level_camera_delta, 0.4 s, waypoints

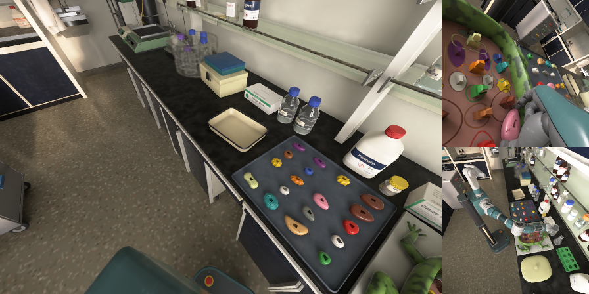R 606 565 26, 5 98 19, -98 1 17, 39, tips 15 9 125, 15 80 125, 6 44 65, -10 41 58, -22 41 53. Base. Head 27 49. Camera 602, 0 76 65, 100 0 0

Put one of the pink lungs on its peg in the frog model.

R500500500500500500502t500498500i500501500m500500500r500500500l500500500 B500500500
